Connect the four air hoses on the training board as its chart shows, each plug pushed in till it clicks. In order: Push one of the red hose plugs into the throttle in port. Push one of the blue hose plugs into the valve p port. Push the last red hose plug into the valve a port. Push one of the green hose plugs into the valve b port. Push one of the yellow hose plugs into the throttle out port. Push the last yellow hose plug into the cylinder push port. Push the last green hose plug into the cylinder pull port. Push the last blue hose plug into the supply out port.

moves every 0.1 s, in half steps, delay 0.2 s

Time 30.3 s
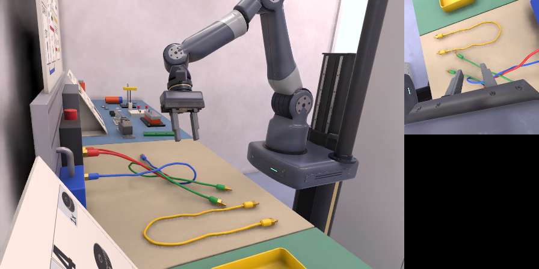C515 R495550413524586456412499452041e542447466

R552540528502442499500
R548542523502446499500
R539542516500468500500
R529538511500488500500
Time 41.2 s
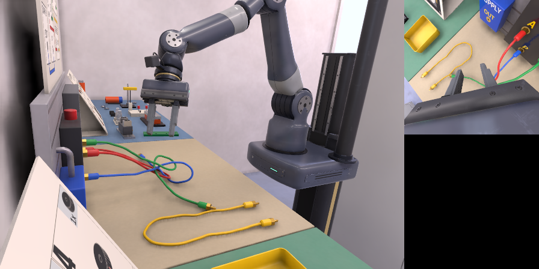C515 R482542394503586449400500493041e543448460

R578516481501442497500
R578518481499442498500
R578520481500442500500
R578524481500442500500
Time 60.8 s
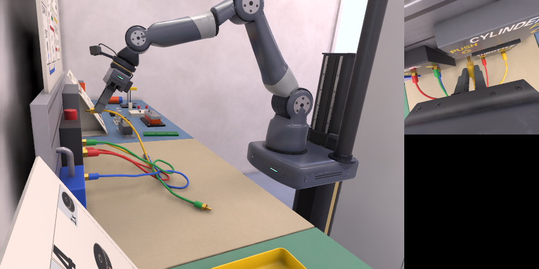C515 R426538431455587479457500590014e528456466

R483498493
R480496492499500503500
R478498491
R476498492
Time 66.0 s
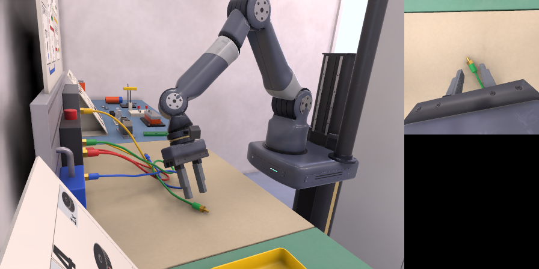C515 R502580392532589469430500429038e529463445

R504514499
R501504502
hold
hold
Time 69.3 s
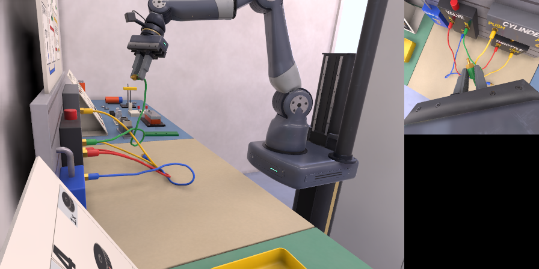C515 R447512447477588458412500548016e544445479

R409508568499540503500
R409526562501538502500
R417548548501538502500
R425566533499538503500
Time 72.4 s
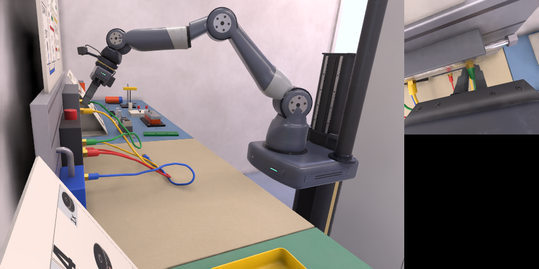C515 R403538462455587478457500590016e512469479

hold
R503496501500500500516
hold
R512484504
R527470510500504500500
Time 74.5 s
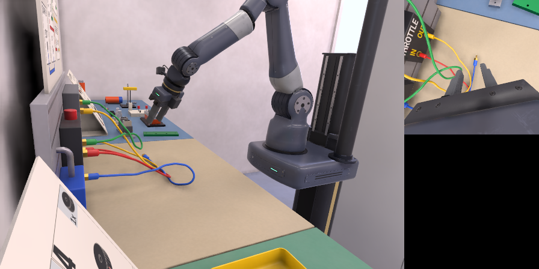C515 R461551464456586525549500587041e547445470

hold
hold
hold
hold
R500500500
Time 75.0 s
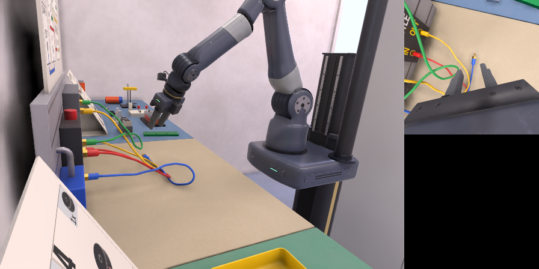C515 R462555464457587525549500587041e545445470

R498500501
hold
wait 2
R495518504500500500497
R490540508500502500500
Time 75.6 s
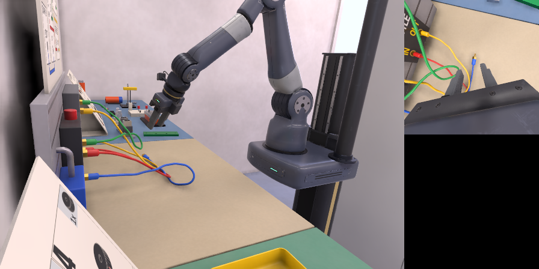C515 R462555464457587525549500587041e545446470

R481566513
R476584515501502502500
R474594517501504502500
R476588515
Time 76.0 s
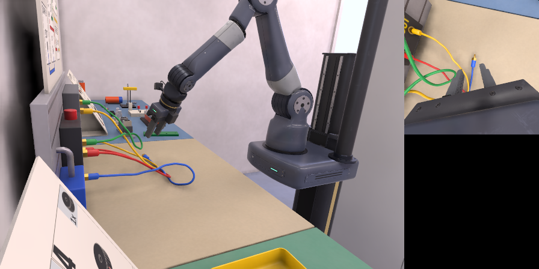C515 R458565466457587525550500586038e538449468

R481570513498502501500
R489552510
R494530506
R498514501
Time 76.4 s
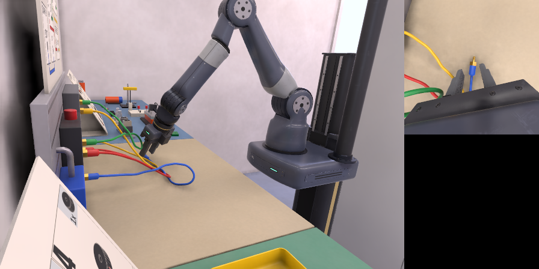C515 R453583469457587526553500585038e523460466

R502504499
hold
hold
R503500501500500500462
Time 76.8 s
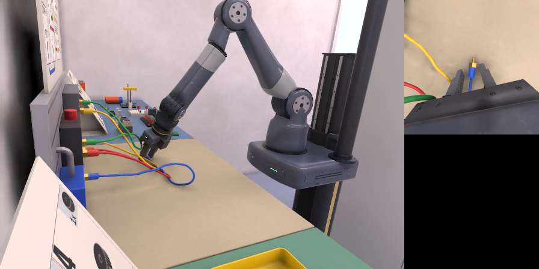C515 R453586469457586526552500585038e520463466

hold
hold
hold
hold
hold
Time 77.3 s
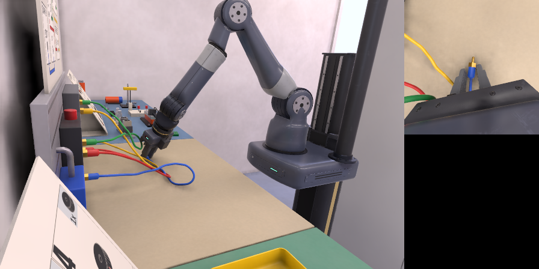C515 R453586469457586526552500585020e520463465

R503498501
R508480499
R516458497500498500500
R526430491500490500500
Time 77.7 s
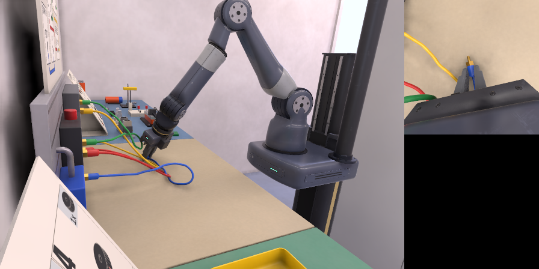C515 R453586469457586526553500585014e520463465

R536412483500482500500
R539408473500480500500
R540410463500480500500
R540414450499478498500
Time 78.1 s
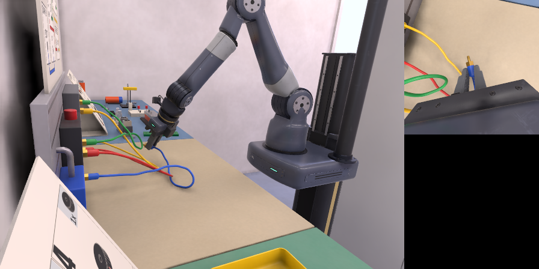C515 R458573467455586523546500589014e531453468

R538420440499478498500
R536430428500478500500
R535440418500478500500
R530452409500478500500
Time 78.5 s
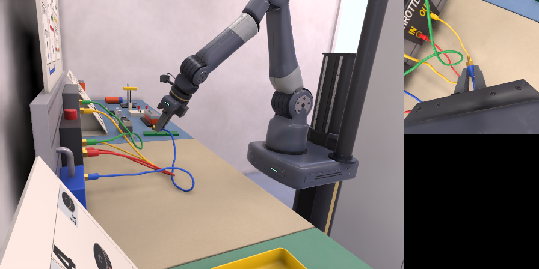C515 R467554456452586515531500595014e550443470

R525464402499478498500
R521476397499478498500
R518486394500478500500
R513496392498478501500
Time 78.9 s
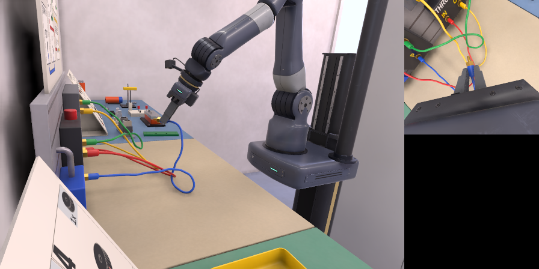C515 R474543437450586508515500599014e559441468

R508504391498478501500
R505512392499478498500
R501520396499478498500
R495526396498476501500
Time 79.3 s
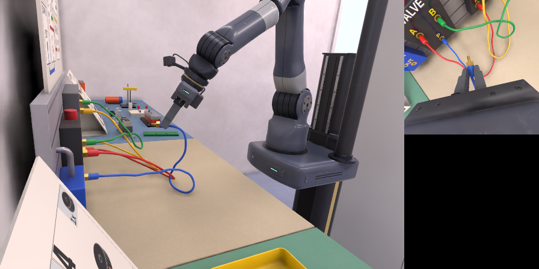C515 R477542413449586500499500600014e557443460

R491530397498478501500
R486536401498478501500
R481542405498478501500
R474548409498478501500
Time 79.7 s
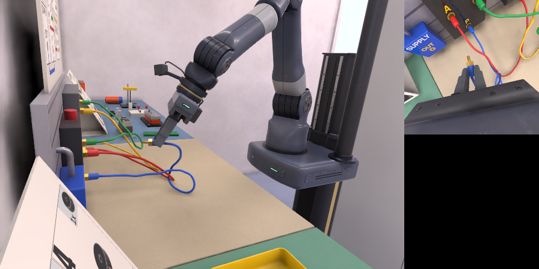C515 R476547390451587491482500598014e551449448

R468552416498478501500
R460558423498478501500
R456556435498480501500
R458548453500486500500
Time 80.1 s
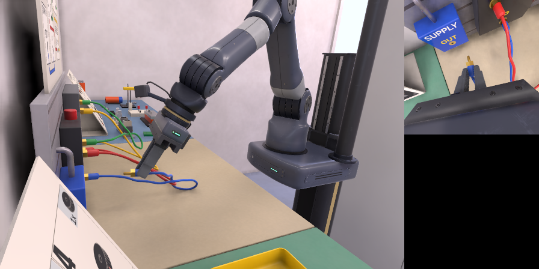C515 R471558369453587483466500594014e543461434

R465534474
R482518491
R494504502498500501500
hold
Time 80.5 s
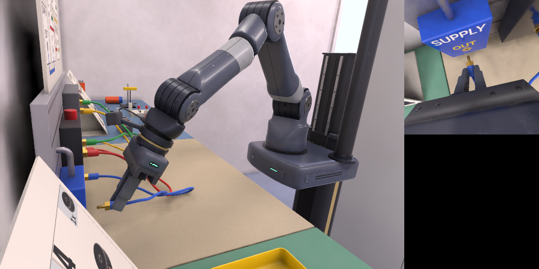C515 R462569358455587479457499590014e535473426

hold
R501498502
hold
R498496501
R493496498
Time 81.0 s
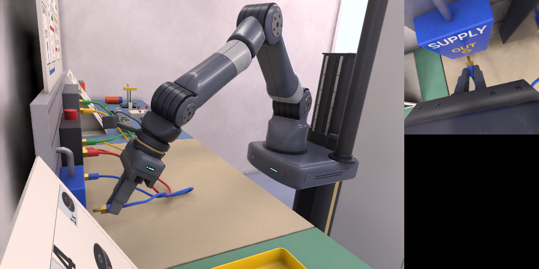C515 R462569358455587478457500590014e534474426

R489498498
R488500496
R488498496
R488496496
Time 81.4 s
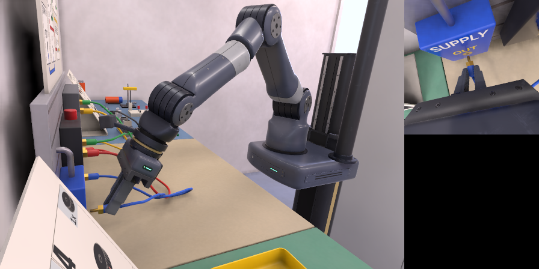C515 R460569357455587478457500590014e533475426

R491496499
hold
hold
hold
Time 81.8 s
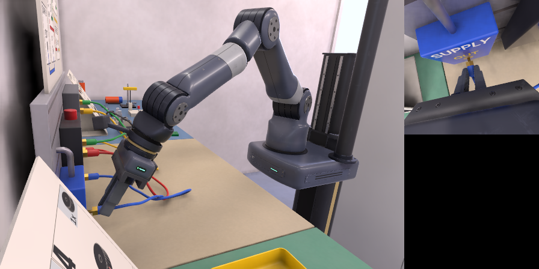C515 R458569356455587479457500590014e532477425

R490498497
R483498493497502503500
R480498490
R478498491497500503500
R473498488
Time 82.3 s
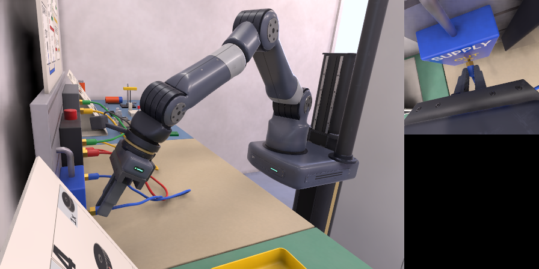C515 R457569355455587479457500590014e531478425

R478498491
R483498493
R490498495
R495498498497500503500
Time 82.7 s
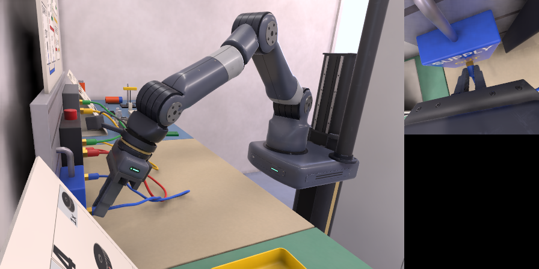C515 R456569355456587479457500590014e530480424

R500498500
hold
hold
R501498502500500500500
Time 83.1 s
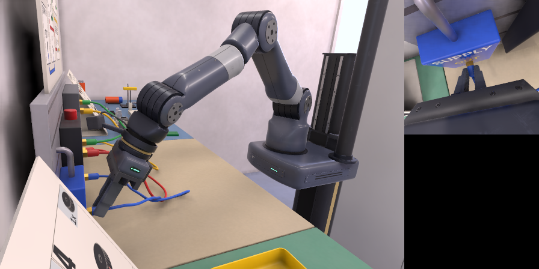C515 R456569355455587478457500590014e531478424

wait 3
R501498502498500501518
R503496501
R512482504
R524464513
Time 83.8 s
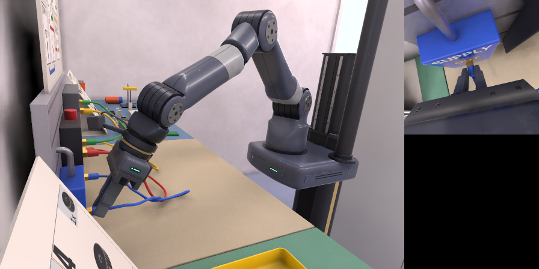C515 R456569355455586478457501590020e531478425

R533442522
R541426532
R546420539
R546418545
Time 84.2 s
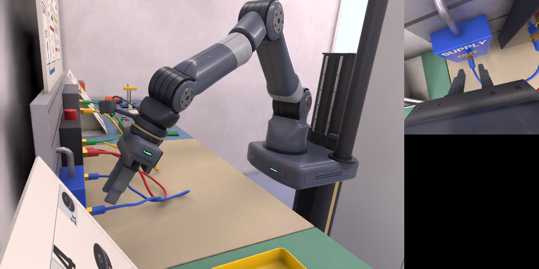C515 R462560358455586477457501590032e535471428

R543420551502500499500
R543422555
R541424558
R540426558
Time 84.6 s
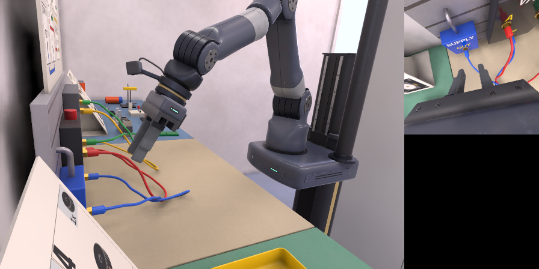C515 R471543368455586478457500590032e545457438

R539428556
R538430553
R530440544
R521458531
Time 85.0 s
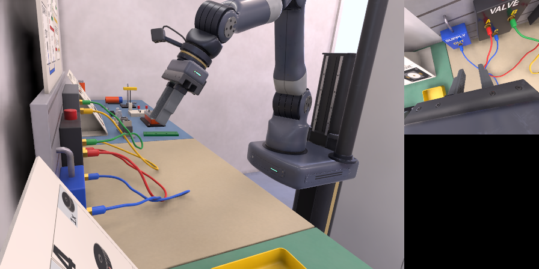C515 R480527379455586478457501590032e555446451

R512480515
hold
hold
hold
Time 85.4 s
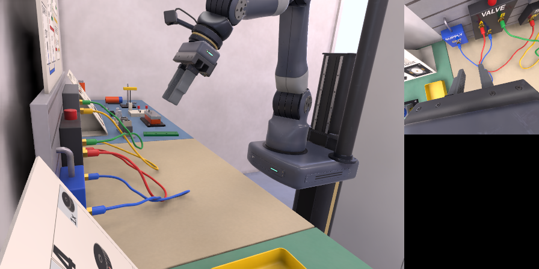C515 R484520385455586478457500590032e562442459

hold
hold
R499498503
hold
R499498504
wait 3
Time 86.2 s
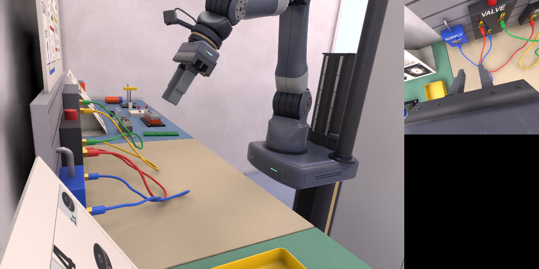C515 R484520385455587478457500590032e562442459

hold
hold
hold
hold
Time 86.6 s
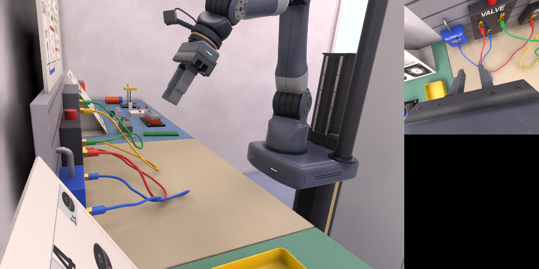C515 R484520385455587478457500590032e562442459

hold
hold
hold
hold
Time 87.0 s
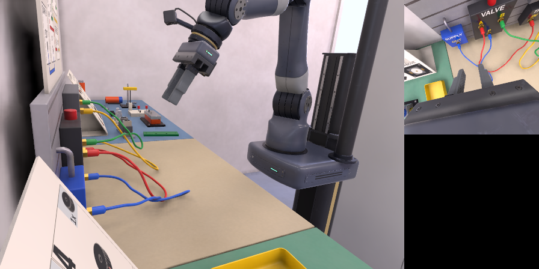C515 R484520385455587478457500590032e562442459

done
